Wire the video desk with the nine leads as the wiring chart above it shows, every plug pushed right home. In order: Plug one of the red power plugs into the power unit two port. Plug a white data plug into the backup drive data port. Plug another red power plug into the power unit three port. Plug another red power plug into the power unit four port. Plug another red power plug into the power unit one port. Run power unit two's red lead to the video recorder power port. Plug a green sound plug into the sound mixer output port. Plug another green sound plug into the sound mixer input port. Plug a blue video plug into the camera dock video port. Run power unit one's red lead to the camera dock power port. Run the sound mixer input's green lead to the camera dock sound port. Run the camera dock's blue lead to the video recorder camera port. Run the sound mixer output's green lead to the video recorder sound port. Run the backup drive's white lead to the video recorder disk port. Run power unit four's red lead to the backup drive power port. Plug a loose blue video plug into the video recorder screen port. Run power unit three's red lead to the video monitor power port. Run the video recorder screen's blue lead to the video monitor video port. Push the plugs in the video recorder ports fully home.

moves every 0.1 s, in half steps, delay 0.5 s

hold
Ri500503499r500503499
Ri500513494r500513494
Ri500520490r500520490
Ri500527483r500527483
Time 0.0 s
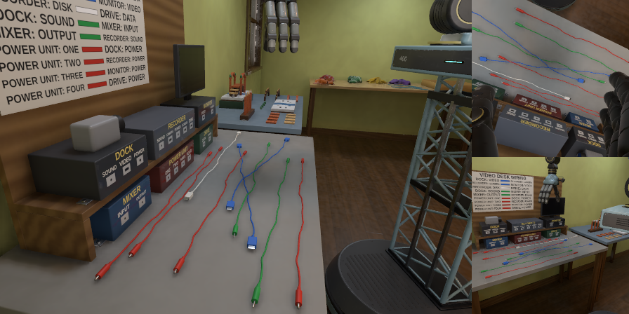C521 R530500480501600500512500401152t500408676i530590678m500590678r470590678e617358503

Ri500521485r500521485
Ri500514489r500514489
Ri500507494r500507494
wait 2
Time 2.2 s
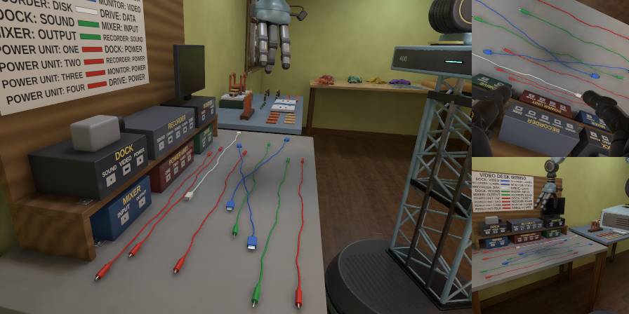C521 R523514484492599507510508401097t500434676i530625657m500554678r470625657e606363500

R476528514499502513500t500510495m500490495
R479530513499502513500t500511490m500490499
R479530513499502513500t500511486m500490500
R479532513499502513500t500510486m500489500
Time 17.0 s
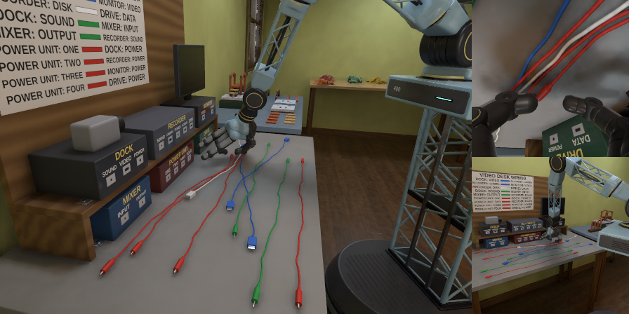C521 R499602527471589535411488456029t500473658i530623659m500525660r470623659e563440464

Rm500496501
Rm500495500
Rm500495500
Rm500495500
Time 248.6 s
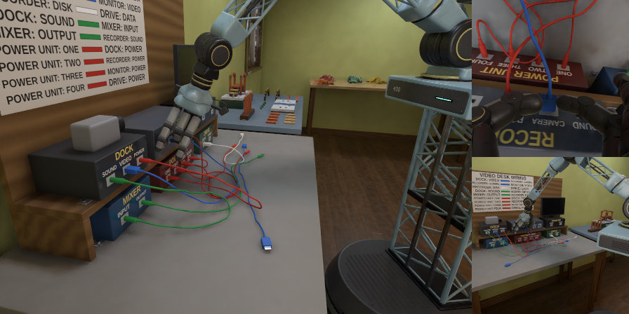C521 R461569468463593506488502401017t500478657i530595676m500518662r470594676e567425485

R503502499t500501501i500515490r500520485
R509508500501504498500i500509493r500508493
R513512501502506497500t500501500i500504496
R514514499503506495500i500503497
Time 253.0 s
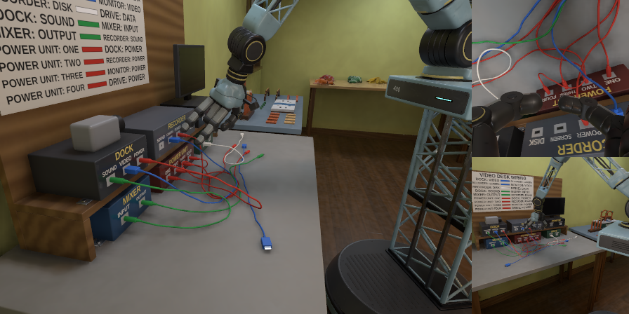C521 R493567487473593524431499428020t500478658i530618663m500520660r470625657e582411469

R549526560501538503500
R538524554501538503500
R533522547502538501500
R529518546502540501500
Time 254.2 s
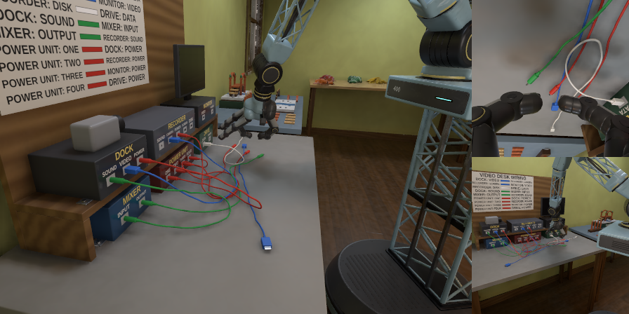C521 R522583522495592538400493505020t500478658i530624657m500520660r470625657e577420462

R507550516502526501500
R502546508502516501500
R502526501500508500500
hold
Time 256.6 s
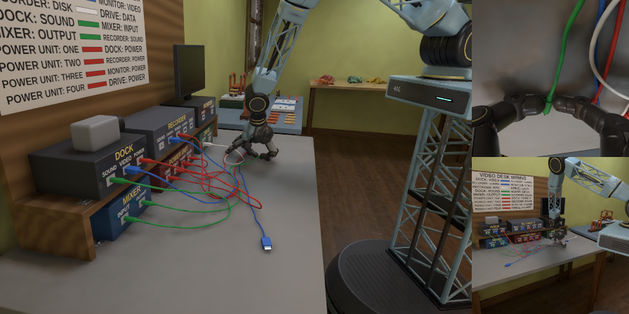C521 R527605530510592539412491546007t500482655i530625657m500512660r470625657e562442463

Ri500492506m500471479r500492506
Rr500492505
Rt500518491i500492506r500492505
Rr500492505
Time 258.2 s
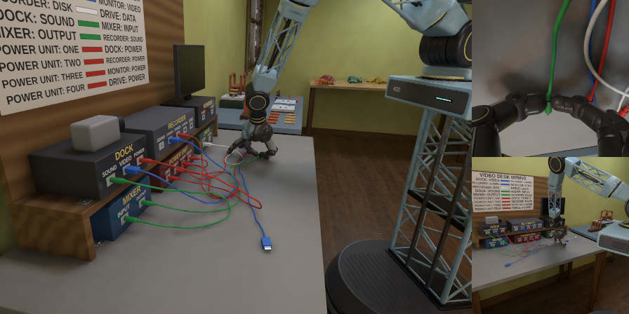C521 R527602530509591539412489546004t500483657i530613666m500511661r470595676e564439462

Ri500491504r500503499
hold
hold
Rr500502499
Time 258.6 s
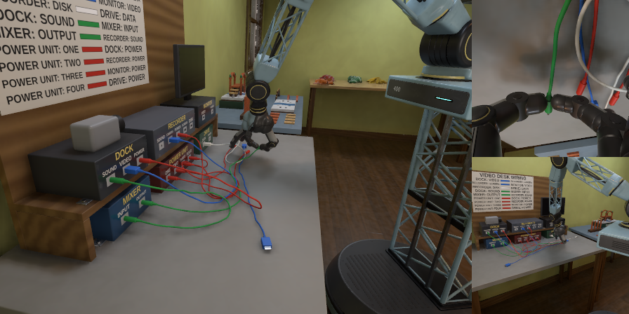C521 R527595530510592539412490546004t500484658i530603672m500511662r470590678e567434462

hold
hold
R500480496500494500500
R502458488500486500500
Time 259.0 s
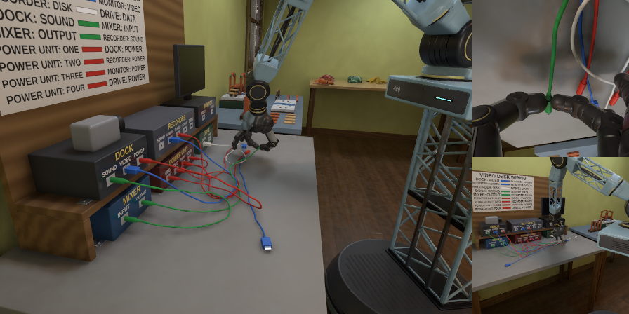C521 R527595530510591539412490546004t500484658i530595676m500511662r470592677e567434462

R507444472500476500500
R512446454500468500500
R511450440498464499500
R511456433499462497500t500512493m500479486r500501500
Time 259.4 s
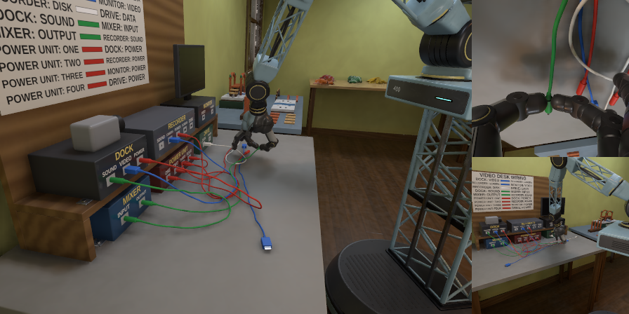C521 R527594530509591539411490544004t500484658i530594676m500511662r470594676e567433462

R507464431499462497500t500514492m500476484
R507470428501462498500t500516490m500473481
R503472426500462500500t500518488m500471478
R500476424498462499500t500519487m500468475
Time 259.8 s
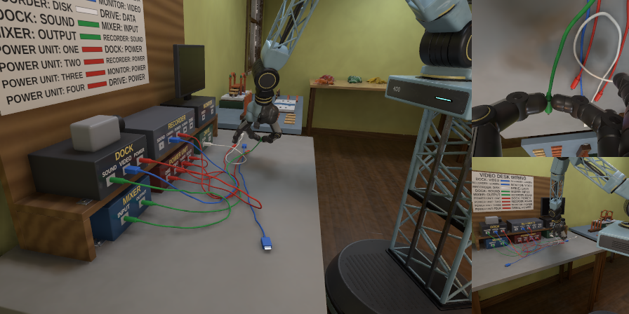C521 R528584523502592540404490528004t500484659i530594676m500511662r470594676e575424459

R491480423499462497500t500520486m500467474
R484482424499462497500
R473486422499464497500
R462490425498464499500
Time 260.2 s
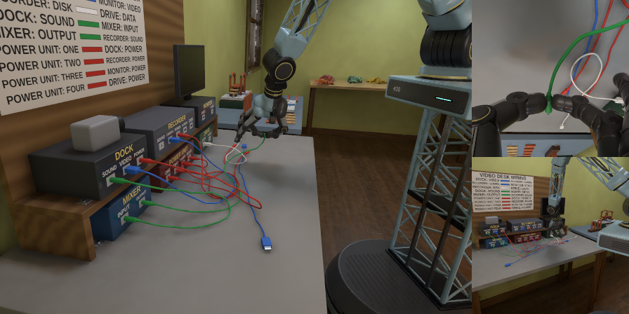C521 R529576506490592538400491496004t500484659i530594676m500511662r470595676e589413450

R448494429498462499500
R440496431500462500500
R432498434500462500500
R427500438498462499500
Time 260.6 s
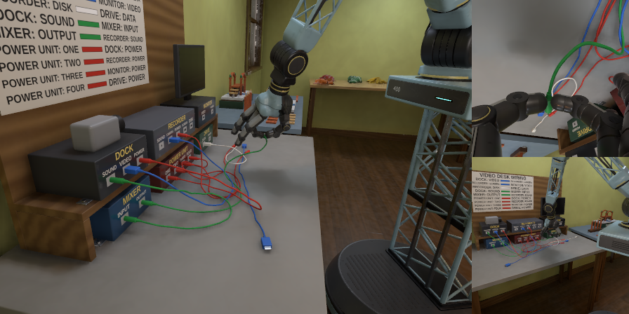C521 R527572491482592534404492472004t500484659i530594676m500511662r470595676e594409447

R428500445498462499500
R432498450498462499500
R436494450500462500500
R439492454500462500500
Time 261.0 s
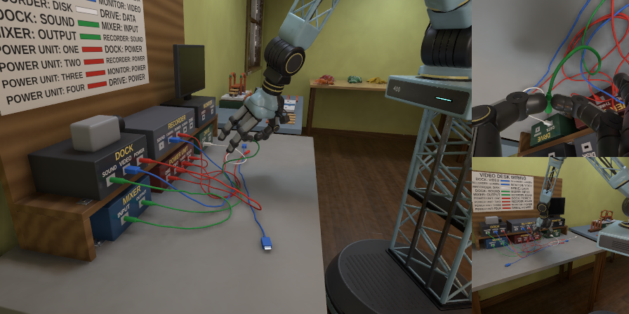C521 R513571474474592528418494444003t500484659i530594676m500511662r470595676e594410447

R441492457498462499500
R441492462498462499500
R441492466498462499500
R440492468500462500500
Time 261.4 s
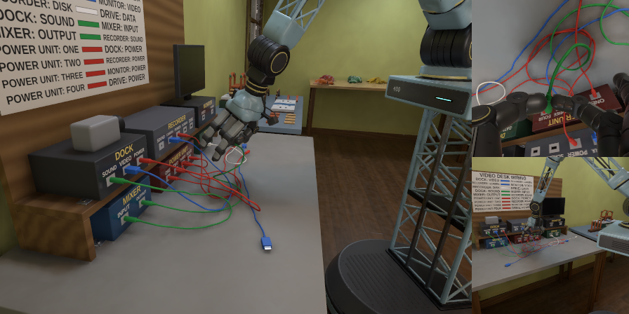C521 R498571463469593520436495423003t500484659i530594676m500511662r470595676e587412453

R432494477499462502500
R427498486497464501500
R428504501498476499500
R437506510497488501500
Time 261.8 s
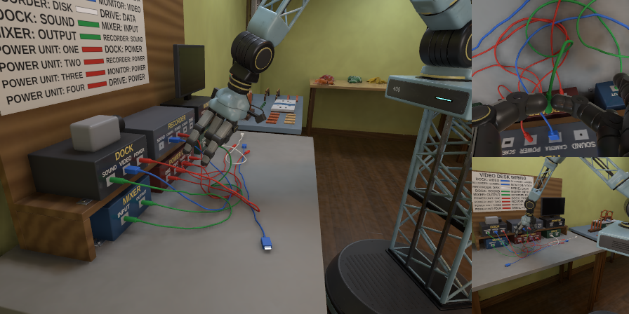C521 R487569455466593512457496410003t500484659i530594676m500511662r470595676e583414460

R467506506
R489502503
Rt500519487m500469475r500499500
Rt500516490i500496502m500473480r500496501
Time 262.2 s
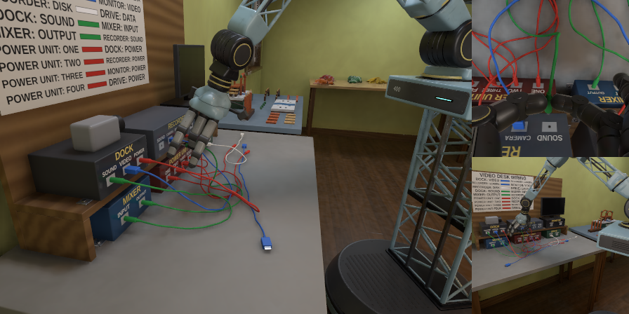C521 R471569451465594503483497402003t500484659i530594676m500511662r470595676e572421476

R499500502t500513492i500493503m500478485r500494502
R488500505t500510494i500496502m500482488r500497501
R476502505501498498500i500501500r500501500
R474502506i500503499
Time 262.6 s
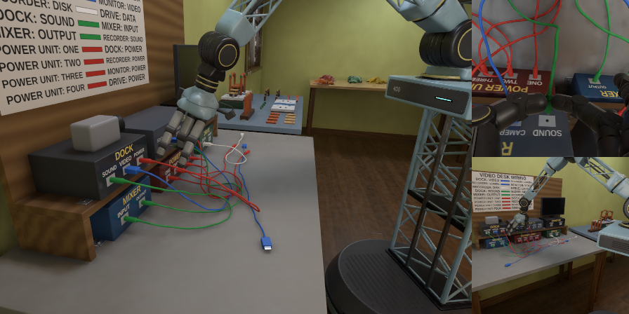C521 R466569451464593501485495401003t500484659i530594676m500511662r470595676e569424479

R478500506i500503499r500503499
R485498503
R487500502
R486500504
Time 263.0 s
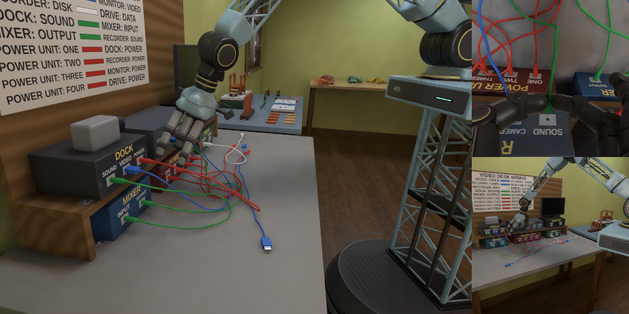C521 R464570452465594501485496401004t500484659i530590678m500510662r470591678e568426480

R486500504
R489496503t500511494i500502499m500480487r500501499
R488496500t500513492m500477484
R490496501t500515491m500475482
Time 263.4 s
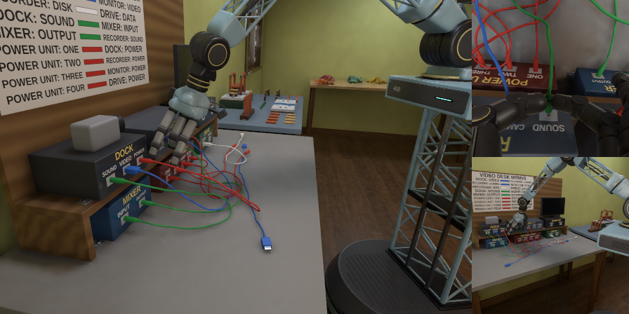C521 R460570453465594501486496401004t500484659i530593677m500510662r470593677e566428481

Rt500517489m500472479
Rt500519488m500470477
Rt500520486m500468474
hold
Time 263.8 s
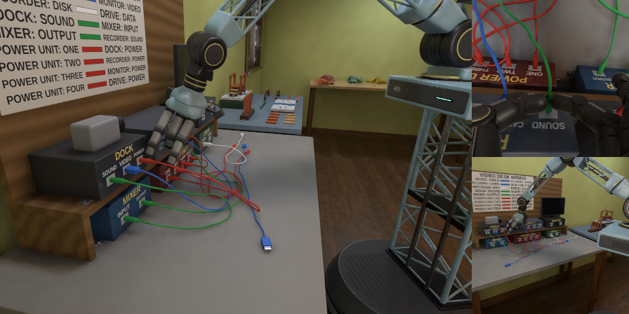C521 R458570453465594501486496401003t500484659i530594677m500510662r470594676e565429482

hold
hold
hold
hold
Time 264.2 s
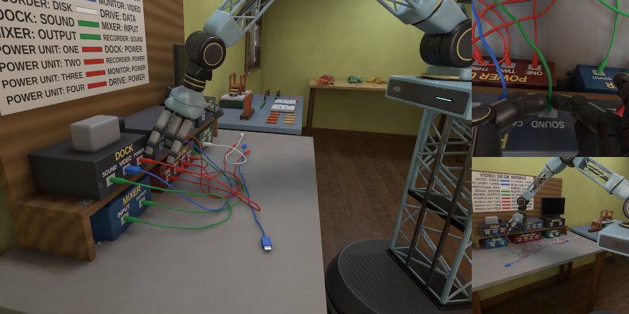C521 R458570453465594501486496401003t500484659i530595676m500510662r470594676e565429482

R491498504
R489500503
hold
hold
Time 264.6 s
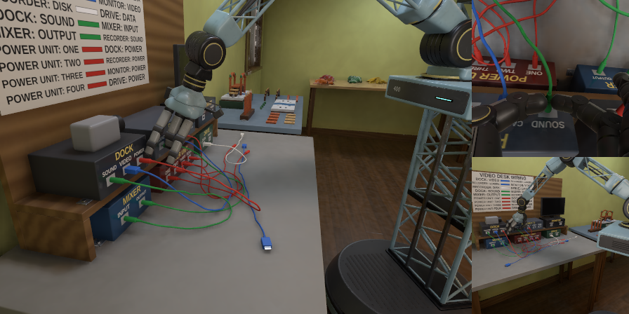C521 R458570453465594501486496401003t500484659i530595676m500510662r470594676e565429482

R491500504
hold
Rt500516490m500474481
R495498501t500506497m500490495
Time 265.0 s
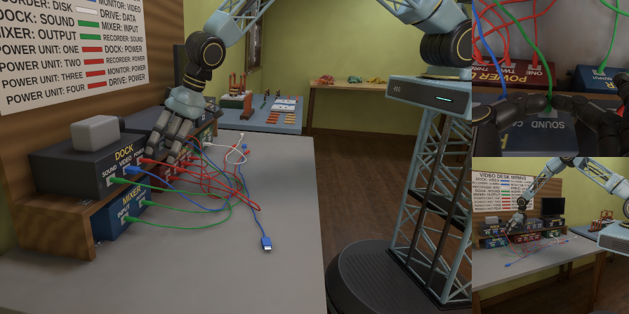C521 R458570453466594501485496401003t500484659i530595676m500511662r470594676e565430482

R499500502t500499500m500499500
R499500502m500501500
Rt500499500
R499500502t500498500m500501500
Rt500496500i500502499m500503499r500502499
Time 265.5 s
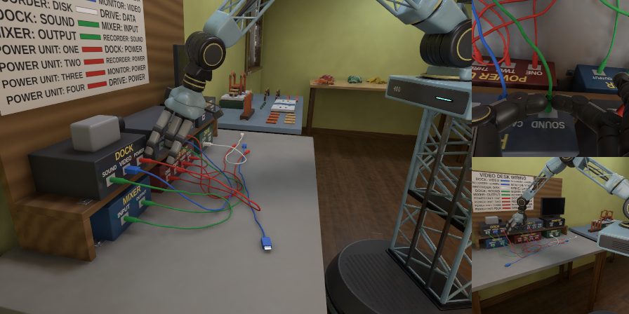C521 R458570453465594501486496401003t500484659i530595676m500510662r470594676e565429482

Rt500492500i500511494m500509498r500511495
Rt500490500i500517491r500518491
Rt500491500i500517490m500505499r500521487
Ri500516489m500501499r500517488
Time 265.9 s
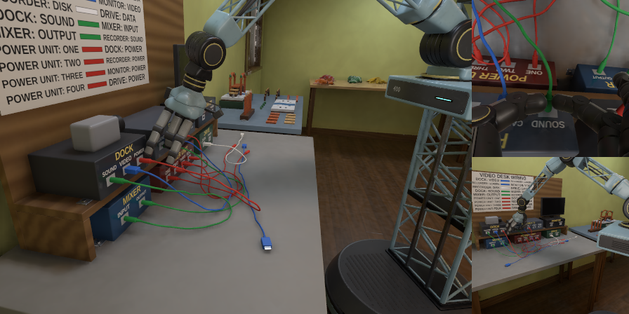C521 R458570453465594501486496401006t500483659i530595676m500512663r470594676e565429482

R500502500502498501500t500496500i500513490r500512491
R498506499512492502500t500498500i500511492r500507494
R499510497526484503500t500499500i500508493r500504497
R499512495532478504500t500501500i500506495
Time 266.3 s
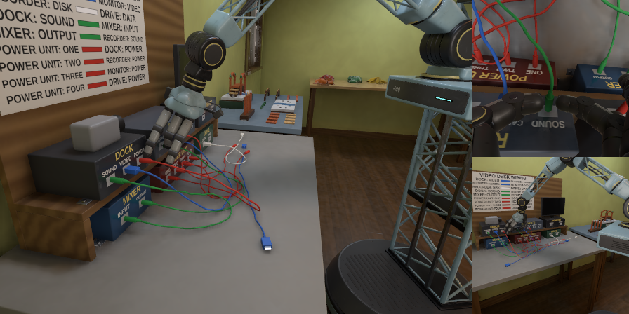C521 R458569453465594501486496401020t500476658i530608670m500520661r470608669e565429482

R498512496534478505500t500502500i500501499m500498500
R497512501533478507500t500506500i500501499m500495500
R497512501532480509500t500506500
R501508503522488506500m500495500
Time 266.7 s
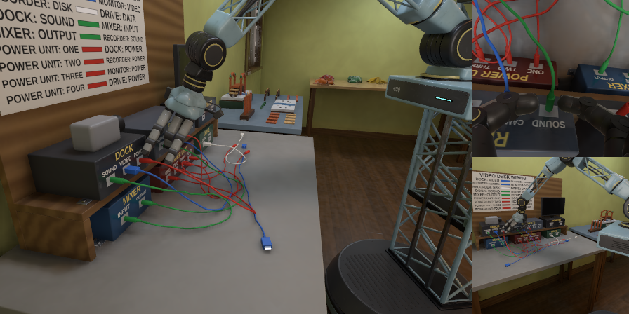C521 R458570453464593506489502401024t500472657i530624658m500520660r470623659e565430476

Rt500504500m500495500
R500504507t500504500m500495500
Rt500504500m500498500
Rt500503499i500498501m500494497r500496504
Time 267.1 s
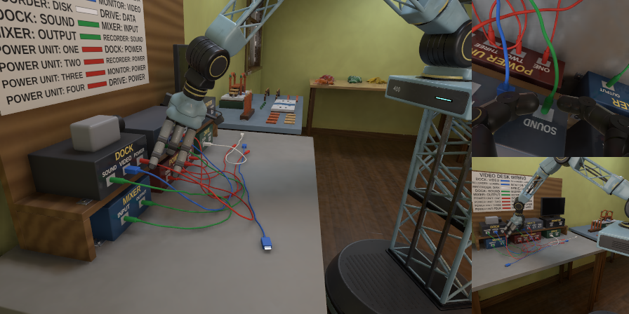C521 R457572453459589518503521402020t500474657i530625656m500518660r470628654e567432465

R499506506t500510494i500495504m500482489r500493507
R497506505t500517489i500493506m500472480r500491508
Rt500519488i500492506m500470478
R498504503t500519489i500492506
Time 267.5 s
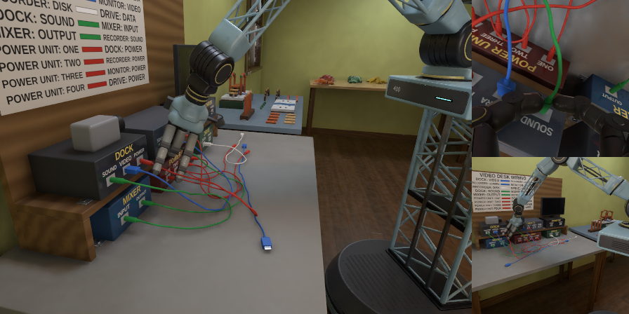C521 R457572453456587523507529405010t500479658i530625657m500513660r470628653e569432459

Ri500492506m500471480
Ri500492505
Rt500520488i500492505
Ri500492505m500471479
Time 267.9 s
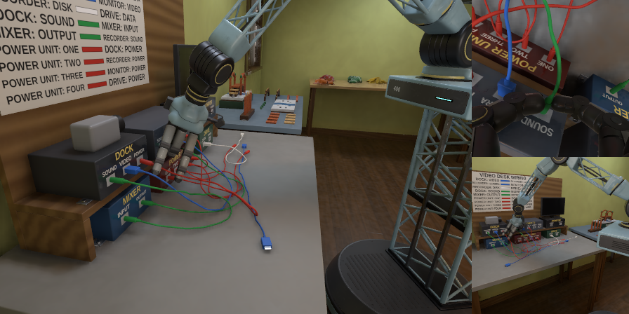C521 R457572453456587523508529405006t500481657i530620661m500510659r470627655e569433459

Ri500492505
Ri500492504
R496504502503502499500i500493504
R496502500501508498500i500494503
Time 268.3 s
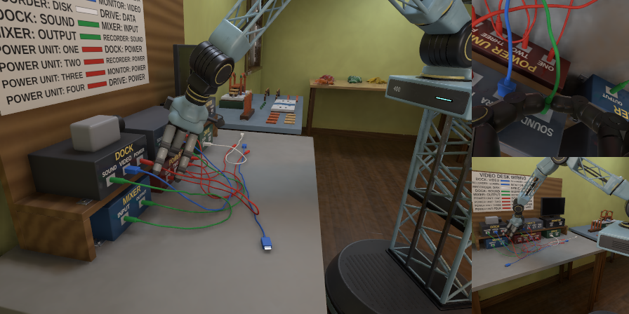C521 R457572453456587523508529405005t500481658i530611668m500509659r470626655e569433459

R495500497501512498500
R492500498501512498500
R488500500
R485500503
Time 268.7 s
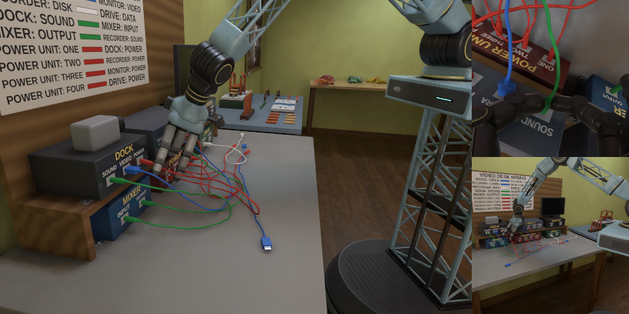C521 R457572453456587523508529405005t500481658i530599674m500510659r470626655e569433459

R482500503
R477500503
R477500503
hold
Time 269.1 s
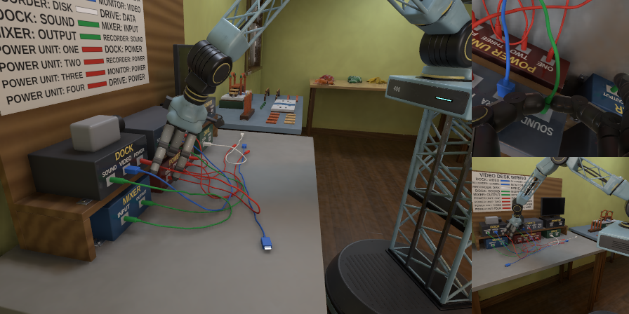C521 R457572452458587525503529404005t500481658i530595676m500509659r470627655e568434459

Rr500493507
hold
hold
R493500500t500519489i500502499m500473481r500495504
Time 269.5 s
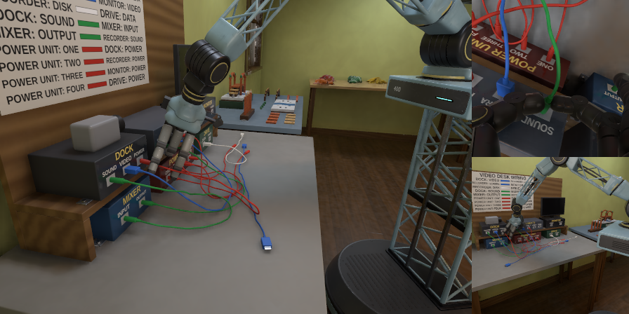C521 R456572452458587525503529404005t500481658i530595676m500509659r470627654e567434459

R497500501t500512494i500512493m500485490r500496503
R499500502t500502498i500517491m500502498r500496504
Rt500498500i500521487m500509500r500499502
R498502499500504500500t500497500i500518487m500509500r500495505
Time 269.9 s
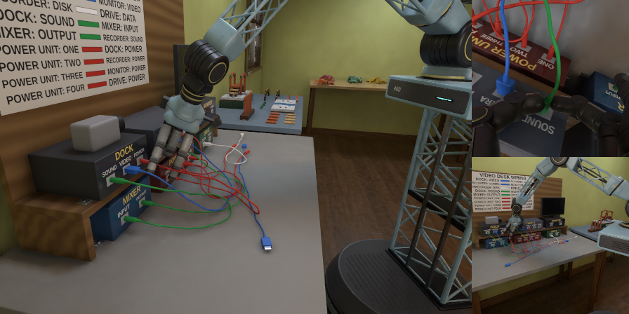C521 R455572453458587525503529404005t500481658i530595676m500509659r470629652e567435460

R498502496m500508501r500493507
Ri500507494m500503501r500493507
Rr500494506
Rm500499500
